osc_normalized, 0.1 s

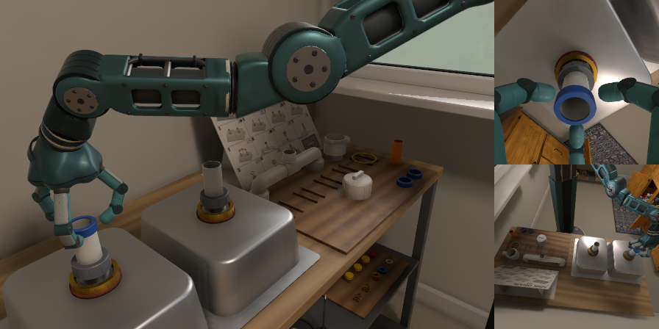R 707 40 217, 0 -1 -100, -94 34 -1, 54, tips 0 -35 140, 30 18 141, -31 18 140. Base. Camera 431 532 553, 3 -90 -43, -100 -2 -4

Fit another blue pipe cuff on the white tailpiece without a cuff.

[-0.036, -0.027, 0.084, 0.008, -0.003, -0.014, 0.29, 0.000, 0.000, 0.000, 0.000, 0.000, 0.000, 0.000, 0.000, 0.000, 0.000, 0.000, 0.000]
